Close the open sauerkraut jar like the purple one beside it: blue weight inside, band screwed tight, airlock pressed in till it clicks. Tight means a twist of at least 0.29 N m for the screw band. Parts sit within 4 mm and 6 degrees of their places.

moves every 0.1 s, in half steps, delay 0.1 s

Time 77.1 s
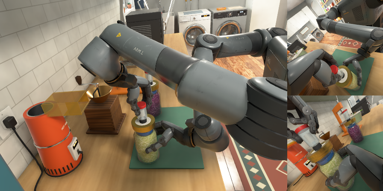C528 R488614380408535484483500598075t517503624i528596626m506593624r483592621e555558434 L488580378501600500442501418022t516473623i525435624m506433624r486457557e541543305

Rt500526498i500491502m500492500r500497500 L504498499t504465486i498518494m500517493
Rt500509500i500497500m500497500r500499500 Lt501487497i499506498m500506498
Rt500499500i500499500m500501500r500501500 L504500499t500501500i500499500m500499500
Ri500499500m500502500r500502500 L504502499t500501500i500499500m500499500
Rt500501500i500501500m500503500r500503500 Lt500501500i500499500m500498500
R506500498t500501500i500503499m500503500r500503500 L504496499t500501500i500498500m500498500
R522496500t500496500i500505499m500506500r499506500e501490502 L502474499t500506500i501495500m500495500r500501502
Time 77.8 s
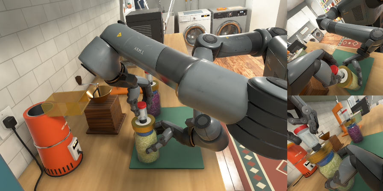C528 R488614380408535484483500599081t517498623i528597626m506594624r483594621e555558435 L488580378501600500442501418027t517476623i525432625m506431624r486457557e541542304

R540490504t500487498i501507498m500510500r499509500e504472500 L502452499t500510500i501488500m500488500r500501505
R555484509t500487498i501507498m500510500r499508500e509456495 L499432492t500513500i502483500m500484500r500501505
R560482511t500493499r499507500e509458501 L496426484i501488500m500490500r500501506
R560478511 L489438478i500496500m500497500r500501505
R555476509e506470510 L486460475i500502500r500501504
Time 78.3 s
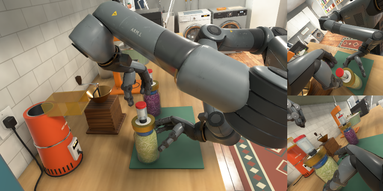C528 R498611382408534483482500598096t517486621i529605624m506606625r482605621e557549433 L487567376501600501442501418056t516488624i527415625m506415625r487459562e540539307

R539472506e507468508 L490482485m500502500
R527474503e508470503 Lm500501500
R515484501e505482502 L504500499
hold
L504502500
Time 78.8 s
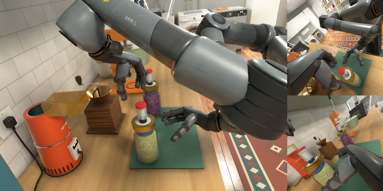C528 R508605383408535483482500598096t517487622i529605624m506607625r482607621e559540434 L484561373501600501442501419057t516490623i527417625m506417625r487460566e540538309

hold
hold
hold
hold
hold
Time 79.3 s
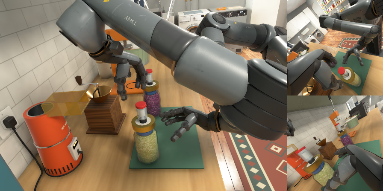C528 R508605383408535483482500598096t517487622i529605624m506607625r482607621e559540433 L484561373501600500442501419057t516490623i527417625m506417625r487460566e540538309

R503502501
hold
hold
hold
hold
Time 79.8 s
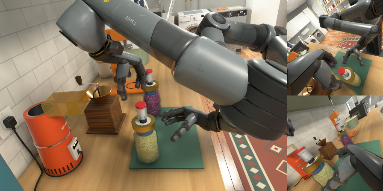C528 R508605383408535483482500598096t517487622i529605624m506607625r482607621e559540434 L484561373501600500442501419057t516490623i527417625m506417625r487460566e540538309

done
